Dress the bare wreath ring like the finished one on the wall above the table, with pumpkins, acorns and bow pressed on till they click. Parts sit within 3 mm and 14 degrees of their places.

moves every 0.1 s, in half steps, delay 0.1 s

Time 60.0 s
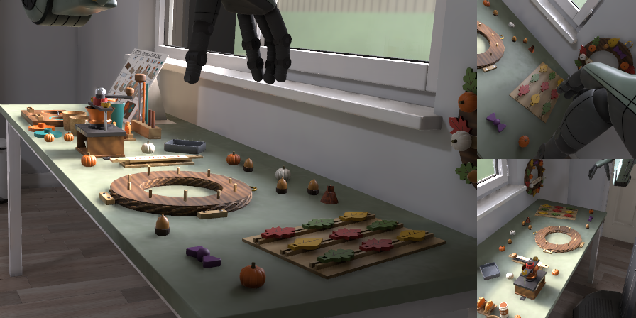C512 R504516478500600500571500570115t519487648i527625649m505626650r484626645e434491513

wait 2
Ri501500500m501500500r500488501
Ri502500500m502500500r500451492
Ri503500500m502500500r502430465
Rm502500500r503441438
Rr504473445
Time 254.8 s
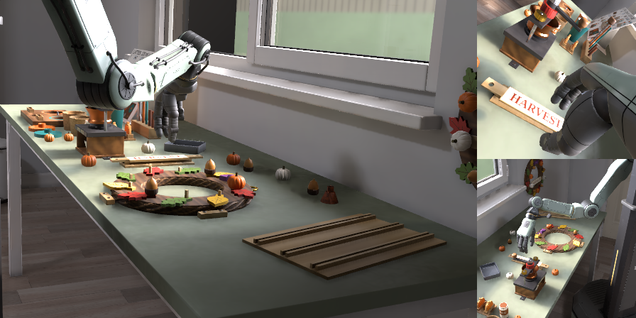C512 R463575673500600499457501590056t519519649i530594650m508594650r487548580e443530572

R498524506
hold
R500502498502500500500
hold
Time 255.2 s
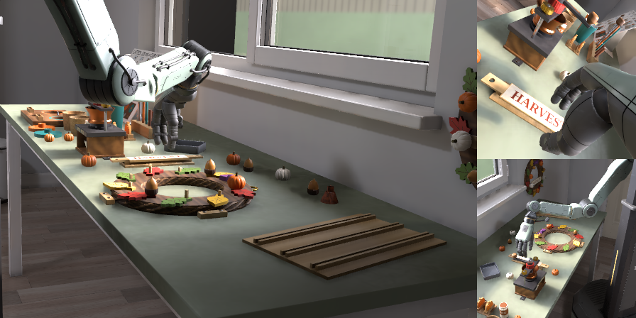C512 R463579674500600500455500589056t519519649i530594650m508594650r487548580e443530572

hold
R486506508t500503500i500496500m500497500
R470516515t500504500i500498500m500499500r500500499
R472524513t501509499i500496499m500497499r500500497
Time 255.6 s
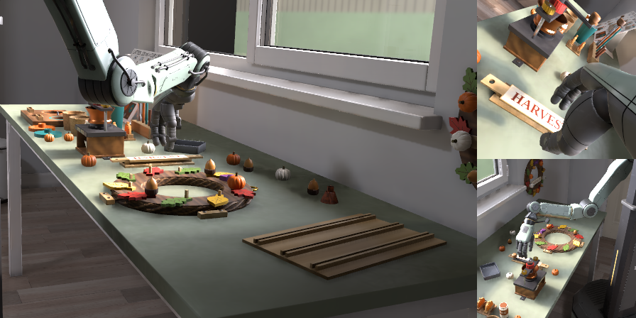C512 R460580675500600500455500589052t519521649i530592650m508592650r487548580e442530573

R480528509t500500499i500499500m499500500r500499500
R492526504t500504500i500496500m500497500r500500499
R498522500t499497501i500500501m500499501r500500502
R500520500
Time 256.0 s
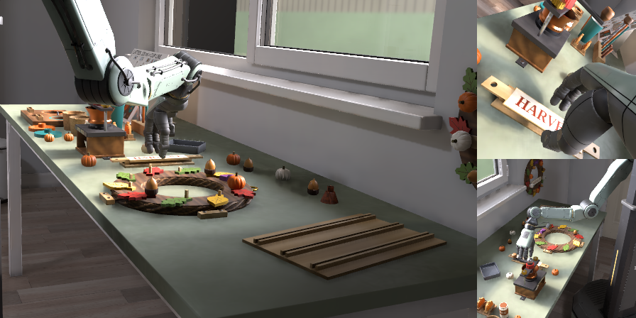C512 R457586677500600500455500589046t520525649i530589650m508590650r487548579e441530573

R498520500i500501500
R500512500
hold
R500500500
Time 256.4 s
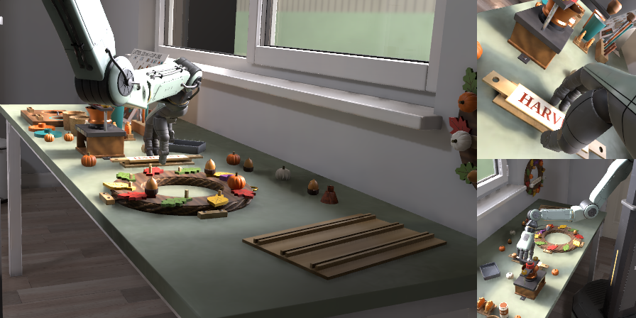C512 R457589677500600500455500589049t519522649i530590650m508590650r487548580e441530573

hold
Rt500503500i500497500m500498500
Rt500506500i500494500m500495500
Rt500506500m500495500
Rt500506500i500494500m500494500
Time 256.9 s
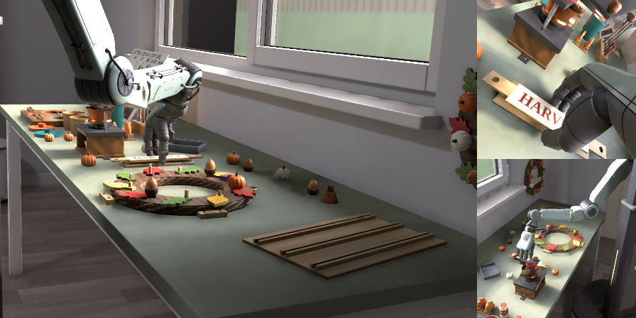C512 R457589677500600500455500589039t519527649i530585650m508586650r487548580e441530573

Rt500501500i500499500m500494500
Rt500502499i500498499m500499499
Rt501509498i500495499m500497499r500500499
Rt501517496i500492498m500495498r500500496
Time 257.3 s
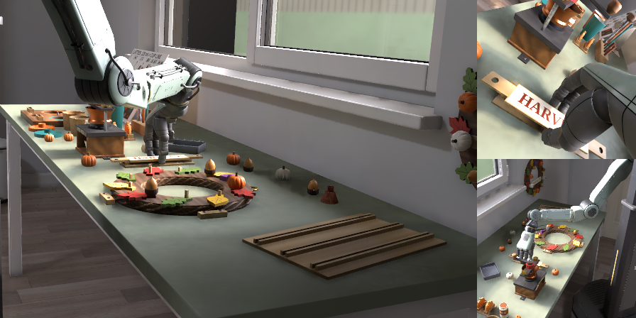C512 R457589677500600500455500589037t519528649i530583650m508584650r487548580e441530573

Rt502522495i499490498m500491497
Rt502520495r500500496
Ri499490498r500500497
Rm499491497r500500497
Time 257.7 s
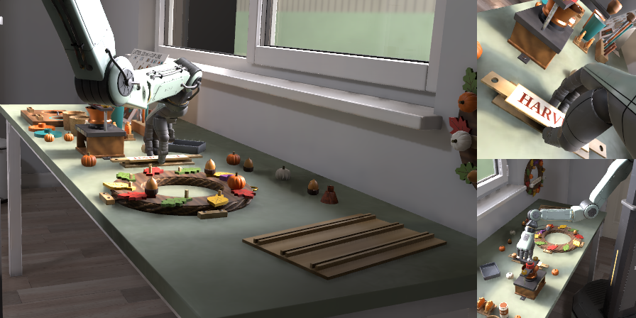C512 R457589677500600500455500589035t519530648i531583650m509584650r487548575e441530573

Rr500500497
R500496500r500501497
R500474500
R502450496500502500500i498489497r500501497
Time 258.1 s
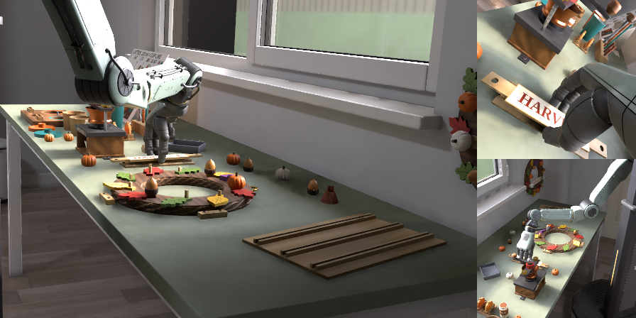C512 R457587677500600500455500589035t519530648i531583650m508584650r487549571e441530573

R503434480500510500500
R507426464500518500500
R511440446500530502500r500501498
R516464430498540502500
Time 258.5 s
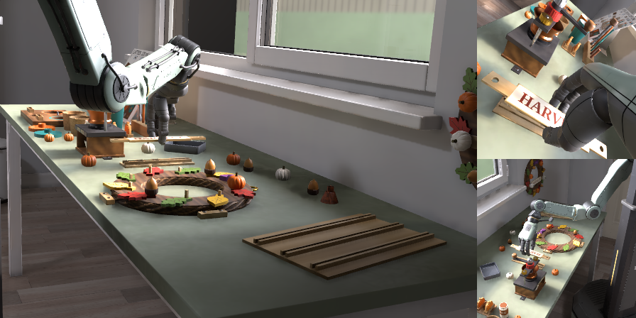C512 R458572670500600501469499595035t519529649i530583650m508583650r487550569e439535566

R518480416498546500500
R520490403498552500500
R521500393498558500500
R523502389498562500500
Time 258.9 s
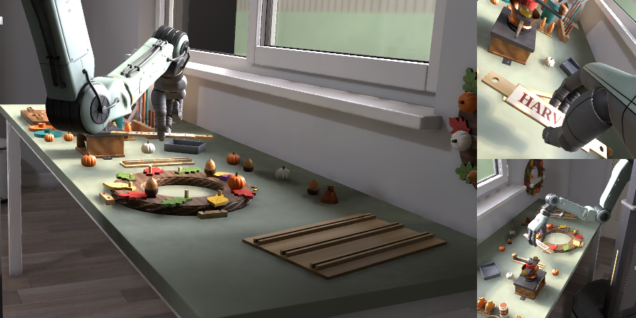C512 R463569649500600501508499600035t519529649i530583650m508583650r487551567e431544546

R523502389498564500500r500501500
R523502389498562500500
R523502389498562500500
R523504389498562500500
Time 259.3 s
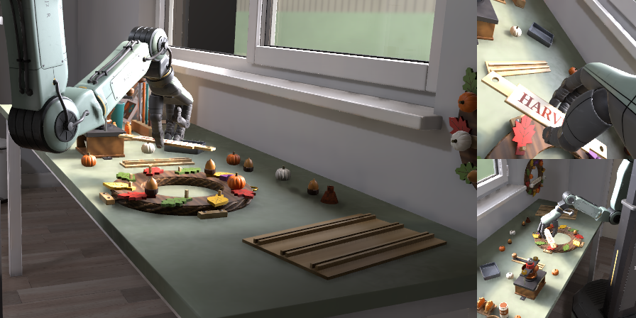C512 R468569624499600501553499585035t519529649i530583650m508583650r487551567e421547525

R523504389496562498500
R523508391496562498500
R522518401498556500500
R514534432498538500500
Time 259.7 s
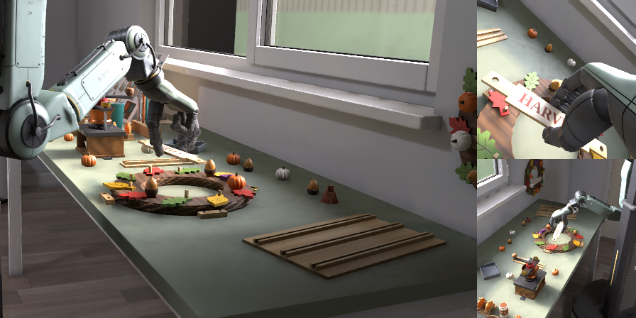C512 R473571601499600502585500552035t519529649i530583650m508583650r487551567e413546510

R507542466496520498500
R504528488
hold
R500500498500500500500
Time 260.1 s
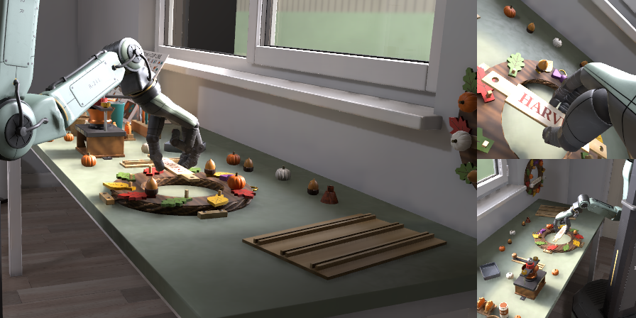C512 R474577596500600500589500545035t519529649i530583650m508583650r487551567e411546506

R500500498
hold
R500502500
R494506496
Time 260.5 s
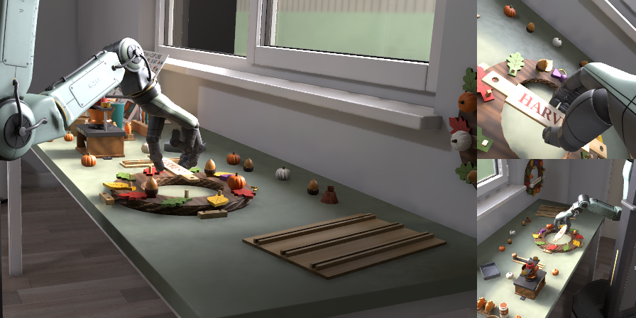C512 R474577596500600500589500545035t519529649i530583650m508583650r487551567e410546506

R488512490500502500500
R488514490
R494514494
R498512500
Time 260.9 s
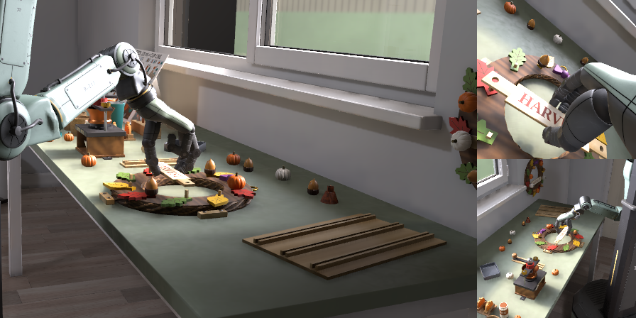C512 R472580594500600500590500544035t519529649i530583650m508583650r487551567e409545503

R500512502
R500512500
R500508498
R500504500
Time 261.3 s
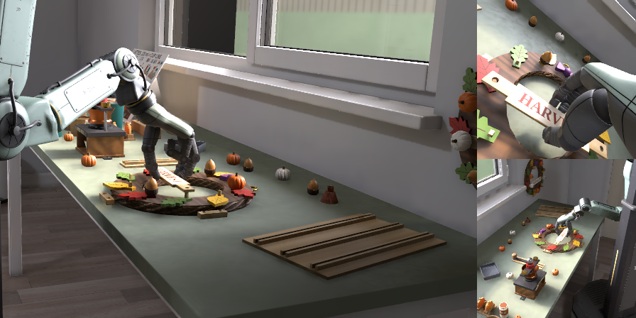C512 R472582594500600500590500544035t519529649i530583650m508583650r487551567e409545502

hold
R500500500
hold
R500502500t501514497i500492498m500493498
R500508500t500504500i500498500m500498500
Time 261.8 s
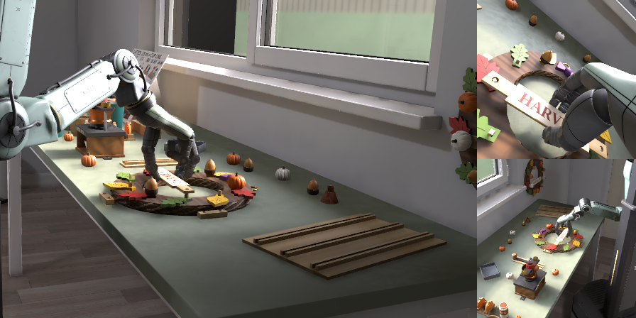C512 R472582595500600500590500544035t519529649i530583650m508583650r487551567e409545502

R500514500t500501500i500499500m500499500
R500516500t500501500i499500500m500499500
R498512500
Ri500499500
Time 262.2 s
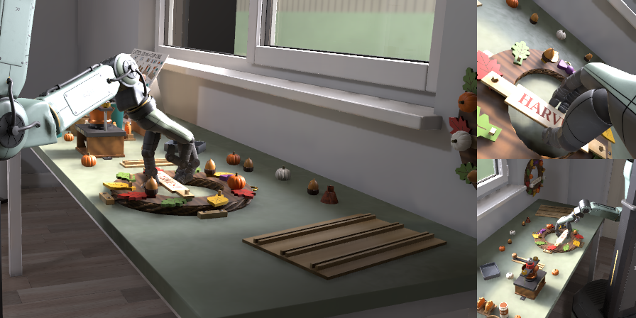C512 R472585595500600500590500544038t519527649i530584650m508584650r487551567e409545502

R500502500
Rt500503499
Ri500498499
Rt501502499i500500499m500501499
Rt501499499i500503499m500504499
Ri500504500
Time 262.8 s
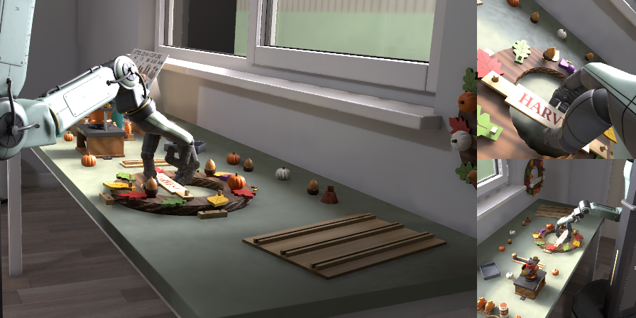C512 R472586595500600500590500544039t520527648i531585649m508585649r487551567e409545502

Rt500498500i499503500
Rr500499501
Ri500500501r500498506
Ri501500500r500497508
Rr500498508
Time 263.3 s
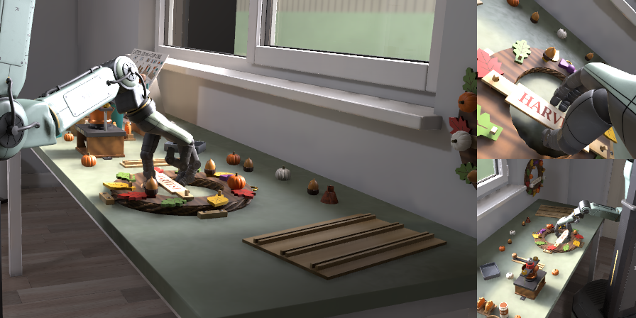C512 R472586595500600500590500544044t520525648i530588650m508588649r487550571e409545502

Rm500500501r500499506
R500494500t500497500i500503500m500503500r500500504
R500470500t500493500i500506500m500506500
R510450506500502500500t500491500i500508500m500508500
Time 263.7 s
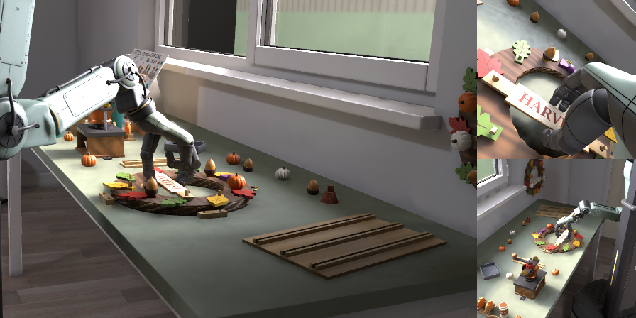C512 R472585595500600500590500544047t520524648i531589650m508589650r487548579e409545502

R543454527500508500500
R577468546500514500500
R599484552498516500500
R607496549498518500500
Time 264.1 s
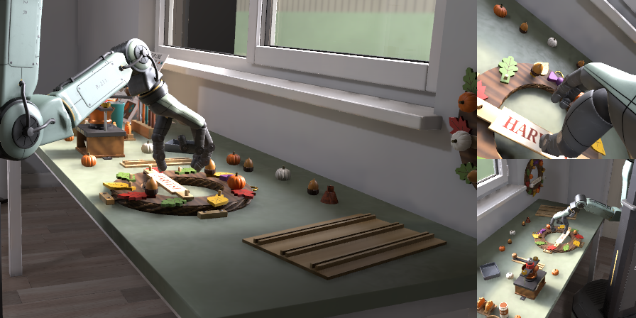C512 R484576601500600501593500537061t519516648i531596650m508596650r487548579e417547519

R609500543500518498500
R611498537500518498500
R613498531500518498500
R617500525500518498500
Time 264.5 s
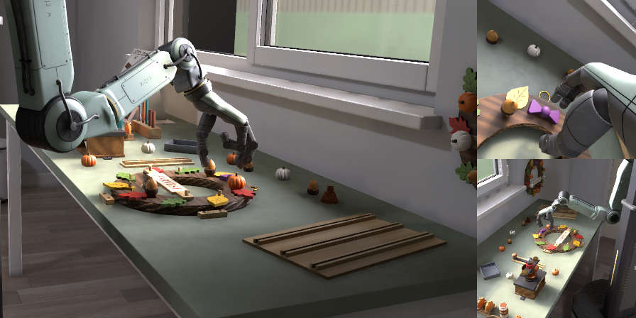C512 R508575611499600500597501524061t519516648i531596650m508596650r487548579e432545537

R619500519500516498500
R616500513502516496500
R616500505502516496500
R610502501500514498500
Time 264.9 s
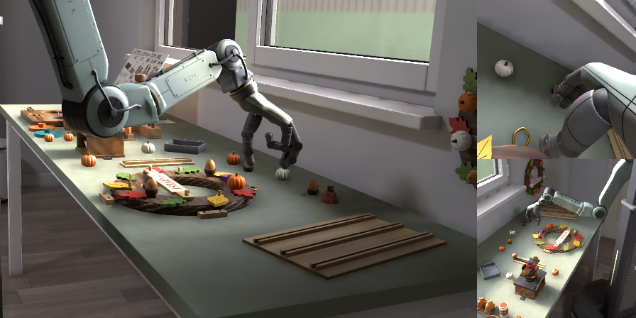C512 R535576615499600500599501512061t519516648i531596650m508596650r487548579e448539550

R586510500500512498500
R556516499500508498500
R526510497
hold
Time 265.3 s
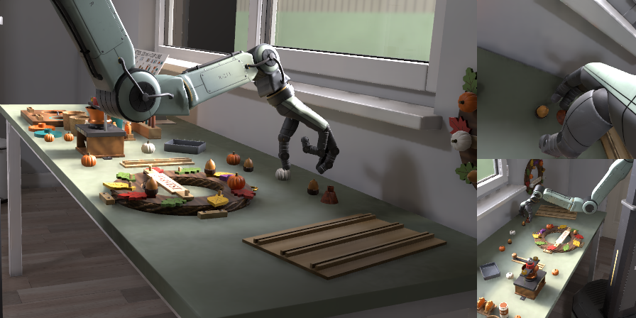C512 R551578615499600500600501504061t519516648i531596650m508596650r487548579e457534554

hold
hold
R514512510t500503500i500498500m500498500
R526520517500502498500t500507500i500495500m500494500
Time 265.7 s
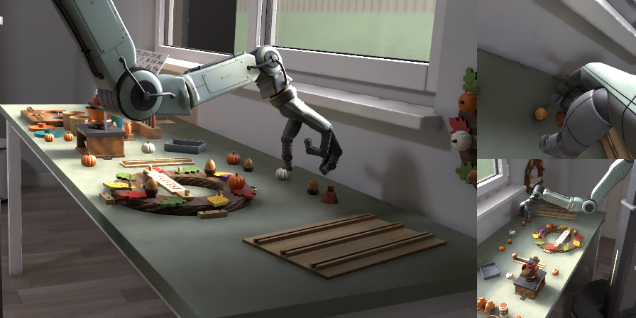C512 R552578615500600500600500504061t519516648i531596650m508596650r487548579e458533555

R524524515t500510500i500491500m500491500
R514528510t500511500i500490500m500490500
R506526504t500510500i500489500m500490500
R500524500t500509500i500489500m500489500
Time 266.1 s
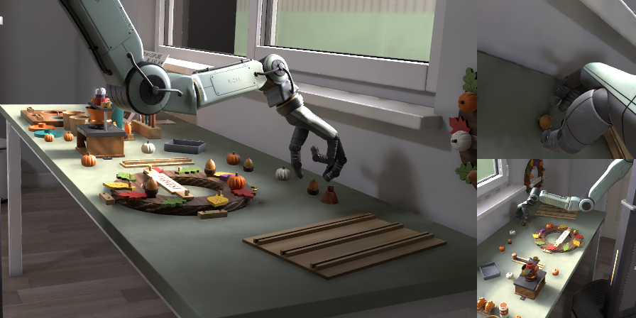C512 R557584618500600500600500503040t520527648i531586650m508586650r487548579e461531557

R500522500t500508500i500489500m500489500
R500520498t500509500i500489500m500489500
R500512500t500509500i500496500m500495500
Rt500502500i500495500m500499500
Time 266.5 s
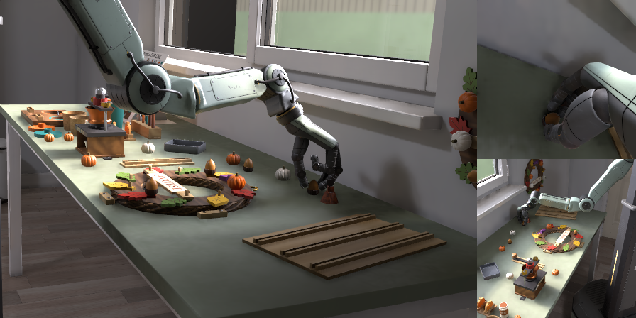C512 R557588618500600500600500503018t520536649i531573650m508573650r487548579e460531557

Rt500501499i499499500m500498499
Rt500504498i499497499m500496498r500500498
Rt501509497i499496498m500494497r500500496
Rm500496498
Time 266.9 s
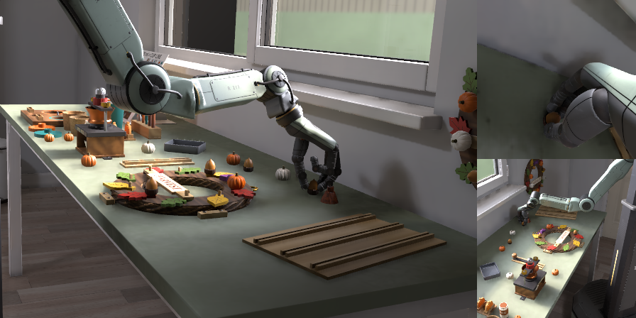C512 R557589618501600500600499503017t520536648i531572650m508572650r487548578e460531557

Rt501510498i499495499m500494499r500500496
Rm499494498r500500497
Rr500500497
Rr500501497
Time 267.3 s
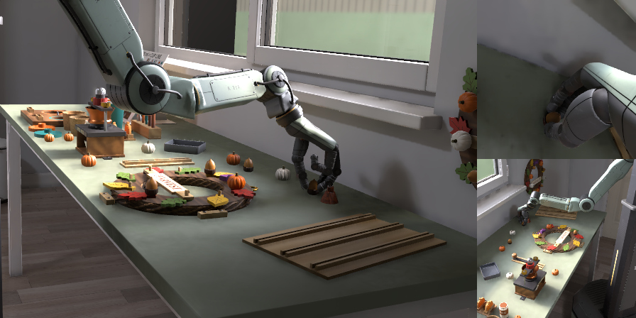C512 R557588618501600500600499503016t520537648i531572650m508572650r487548573e460531557

R500496498
R498472498m500495498r500501497
R494442496
R478424485502502500500r500501498
